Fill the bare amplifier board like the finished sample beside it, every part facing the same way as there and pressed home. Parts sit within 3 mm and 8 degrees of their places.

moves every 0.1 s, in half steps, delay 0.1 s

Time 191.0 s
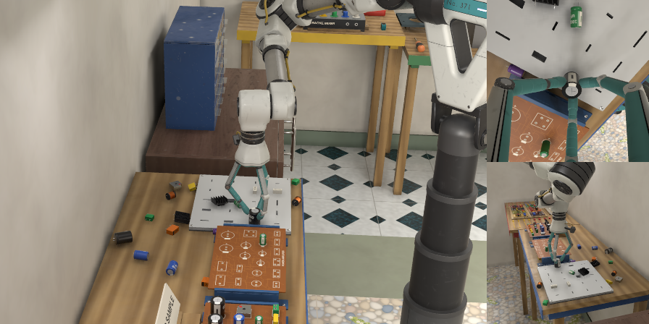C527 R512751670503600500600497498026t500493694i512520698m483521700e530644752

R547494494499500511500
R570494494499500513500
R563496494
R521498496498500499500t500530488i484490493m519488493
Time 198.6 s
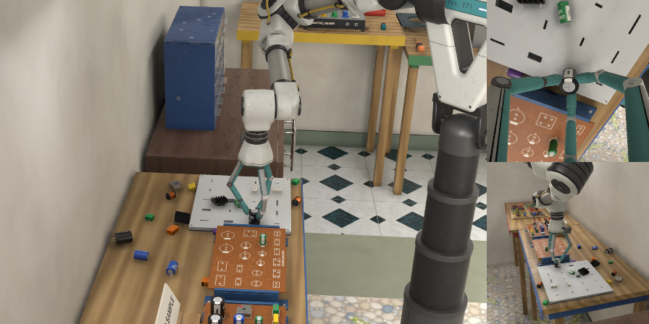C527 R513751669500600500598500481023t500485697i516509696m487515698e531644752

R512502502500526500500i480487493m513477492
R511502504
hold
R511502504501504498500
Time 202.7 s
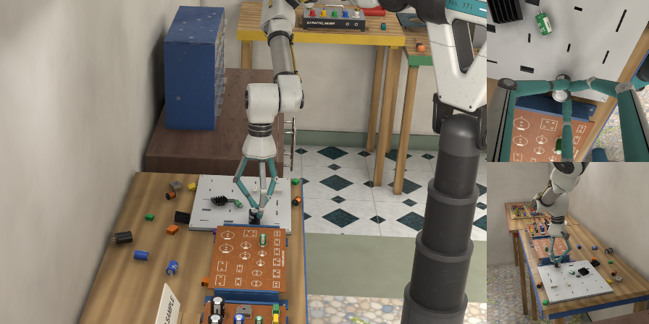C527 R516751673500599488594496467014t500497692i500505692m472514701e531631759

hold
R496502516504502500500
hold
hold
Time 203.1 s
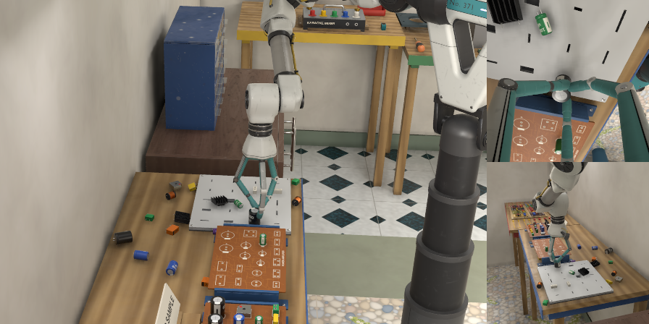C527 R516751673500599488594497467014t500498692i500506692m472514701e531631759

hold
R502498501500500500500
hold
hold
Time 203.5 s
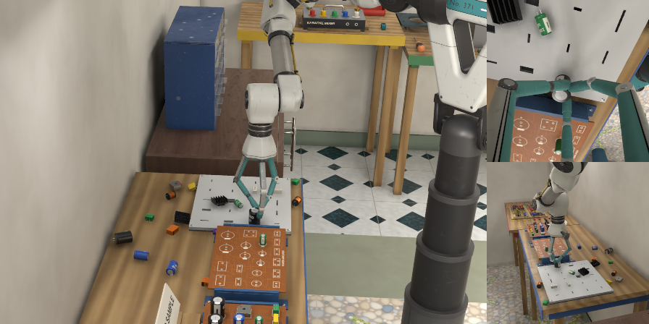C527 R516751673500599488595496468014t500498692i499506692m472514701e531631759

hold
hold
R497500510503502502500
R494502515
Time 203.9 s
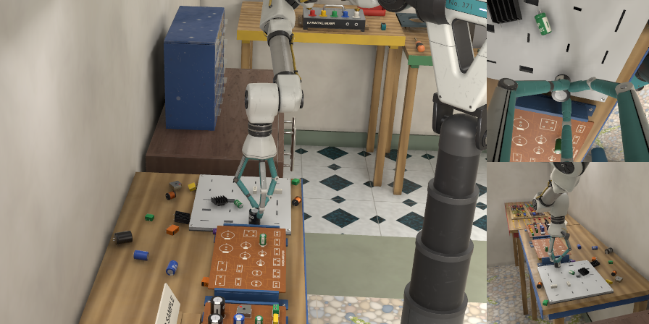C527 R516751673500599488595496468014t500498692i499506692m472514701e531631759

R493502517503502502500
hold
hold
Rt500502504i515502507m496501500
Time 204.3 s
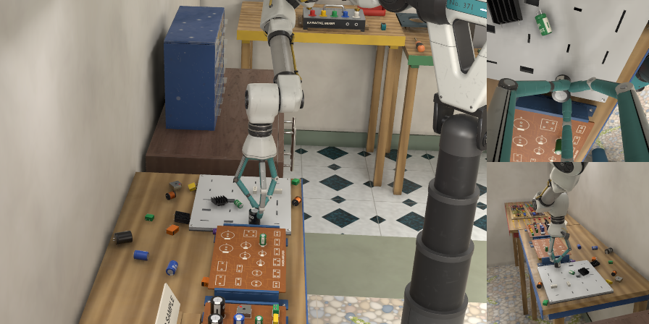C527 R516751673500599488594496467013t500499692i499506692m472514701e531631759

Ri525508508m476514501
Rt500500505i525508507m476513501
Ri524512505m475513500
Ri522512502m485509497
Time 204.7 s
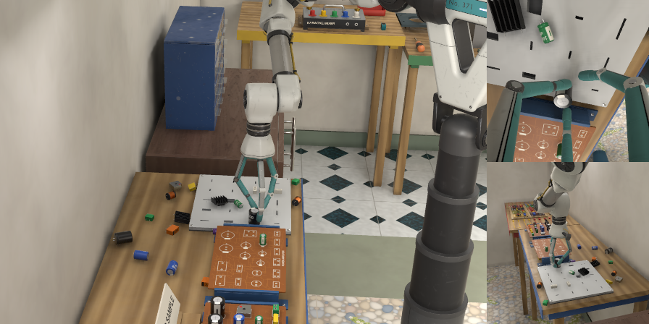C527 R515751676499599489594497467044t500499697i524514700m450527702e531630759

Ri519511500m496504498
Ri517509498m503500498
Ri513508498m505498500
hold
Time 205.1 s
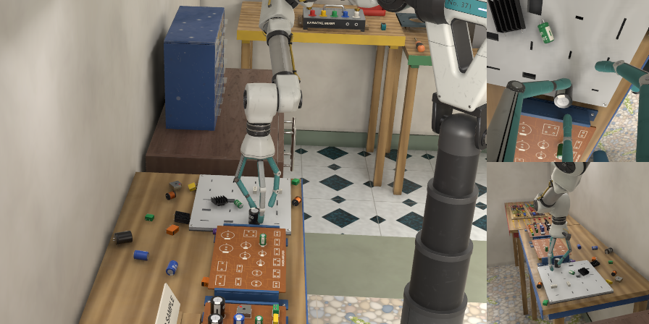C527 R515751675499599490594497467069t500499698i548528701m443532700e531630759

hold
Rm501500500
hold
hold
R504498498
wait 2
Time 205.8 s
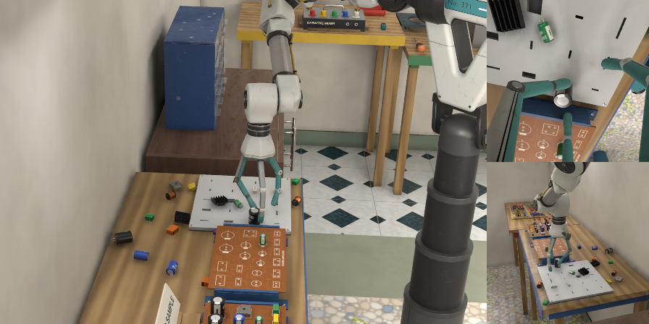C527 R515751675499599490594497467072t500499698i554531700m446531700e531631759

hold
R501482498499502497500
R498466495496502491500
R493458492492506477500
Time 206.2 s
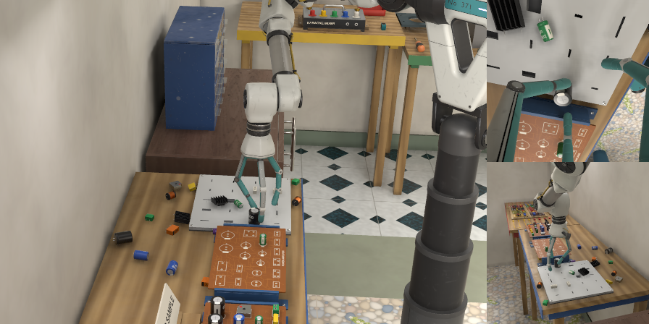C527 R515750675500599489594496466072t500499698i554531700m446531700e531630759

R488462484486508464500
R483472477483512453500
R480482470480512445500
R480498466479512440500
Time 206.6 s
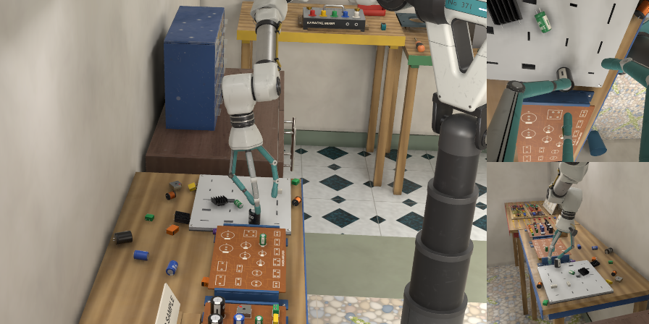C527 R513745672520596481589475463072t500499698i554532700m446531700e529625758

R482510462479512440500
R487520465481510444500
R492526470485508450500
R497530477489506462500
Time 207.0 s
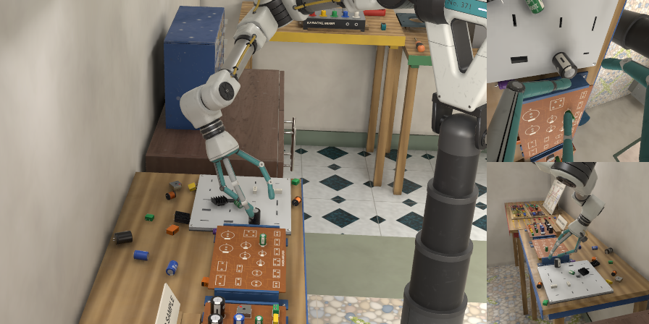C527 R511746666549582469572442462072t500499698i554532700m446531700e528639752

R501532487491504474500
R505524496496502486500
R507512504
R509502512
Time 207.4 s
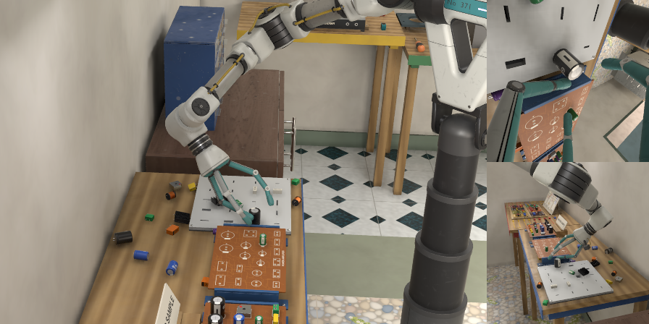C527 R512751663560572464561430463072t500499698i554532700m446531700e528652744

R509498517
R509496521
R508496523t500499499
R509496526
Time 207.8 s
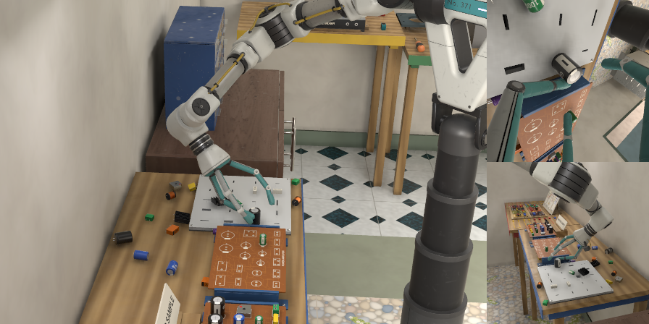C527 R512751665560571463561430464072t500499698i554532700m446531700e529651745

R511498529
R512498532
R513500535t500501499
R513500535t500502500
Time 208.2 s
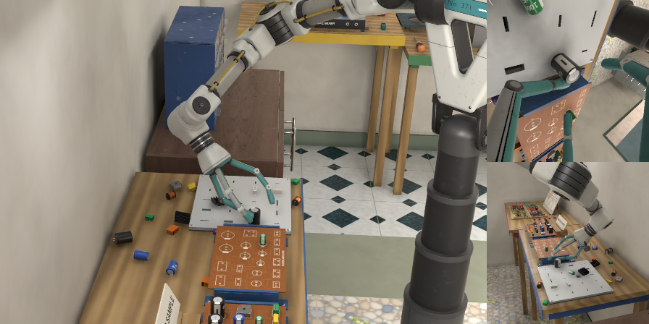C527 R512750665559571462562430464073t500497697i554532700m446531700e529650746

Rt500503500
Rt500504500
Rt500504499
R514500533t500504498
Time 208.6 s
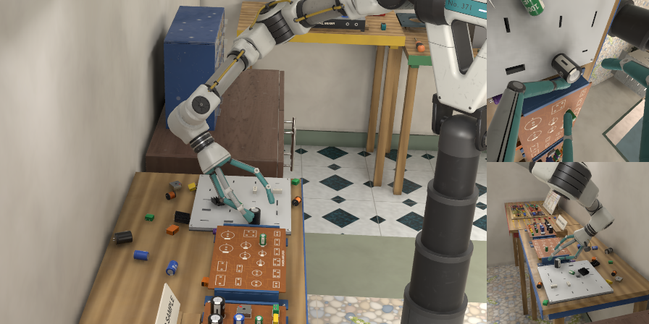C527 R512750666559571461562430464072t500499699i554532700m446531700e529649747

Rt500504496
Rt500503495
Rt500503495
R513498537t500504495
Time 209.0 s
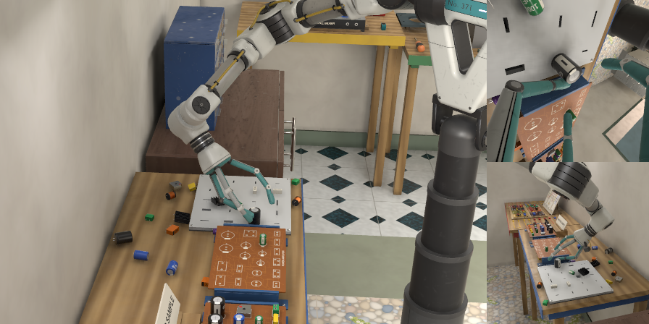C527 R512750665559571461562430464072t500498697i554532700m446531700e529649747

R515498543t500504497
R514498549t500506499
R515498555t500507501
R516498557t500508502
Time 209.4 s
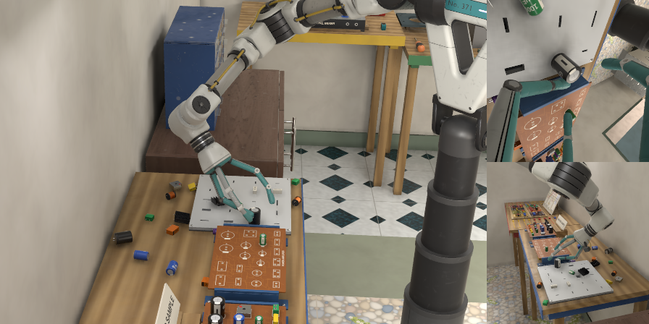C527 R512750666558571461562430465072t500498697i554532700m446531700e529649747

R520500557
Rt500506498
Rt500503495
R525502553t500495497
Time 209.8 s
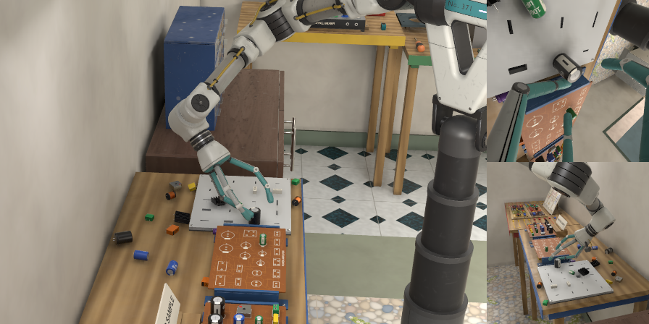C527 R511750666557571459562430465071t500500701i554532700m446531700e529648748

Rt500492497
Rt500492497
Rt500496496
Rt500501497
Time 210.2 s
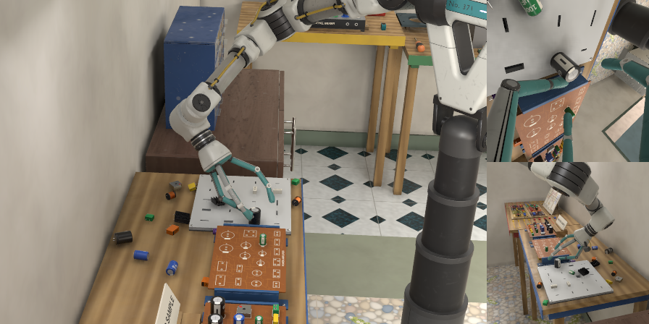C527 R512749666558571459562430465075t500494697i554532700m446531700e530647749

Rt500507500
Rt500509501
R523506545
R526508524
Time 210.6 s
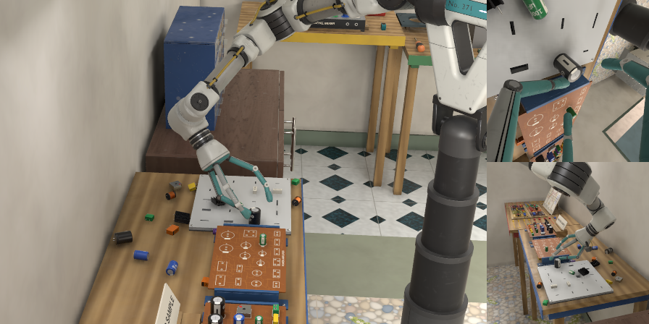C527 R510749667557571459562430465073t500497698i554532700m446531700e529647749

R523510504
R520510486
R517510482507512495500
R515510490507544499500
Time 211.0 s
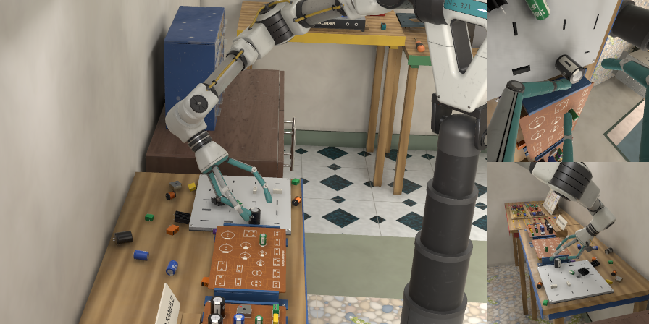C527 R511750666559572462562430463071t500500697i554532700m446531700e529650747

R505508503505574503500
R501508514503594502500
R499506518500602500500
R501508519500602500500
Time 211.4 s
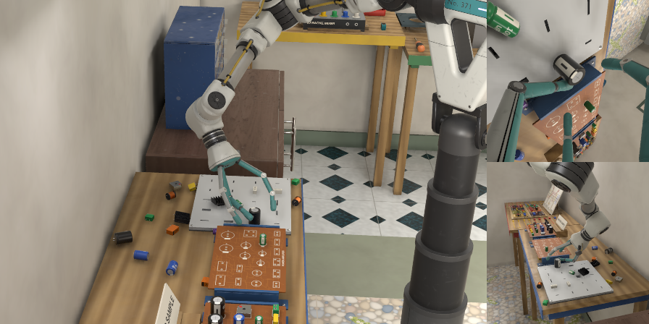C527 R511753665539573444541432440072t500502696i554532700m446531700e532642755

R503506520499590502500
R504506518499572502500
R506504513500554500500
R509502508500540500500
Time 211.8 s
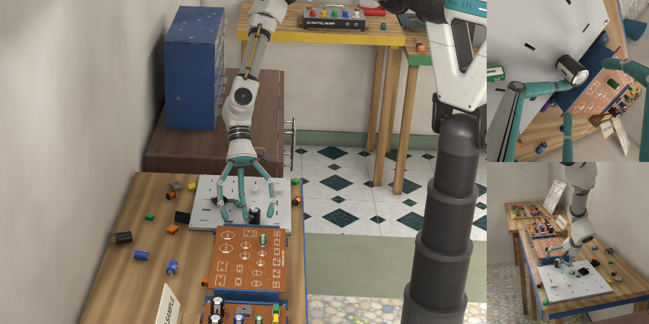C527 R508754668506572431507431428072t500502696i554532700m446531700e532626761

R518500505502526501500
R524498502
R529498502
R535500504
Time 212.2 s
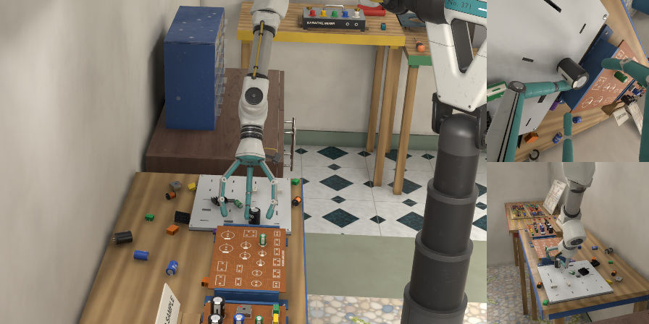C527 R509754669495573432497432427072t500502696i554532700m446531700e532622761

R543500506
R549500507
R553500507
R556500506
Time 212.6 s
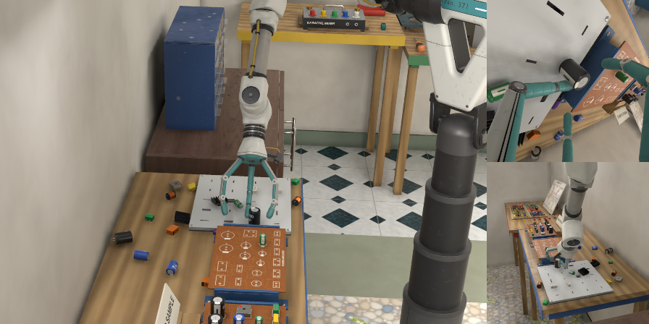C527 R510754671493573432497432427073t500504696i554532700m446531700e532620761

R559500506
hold
hold
hold
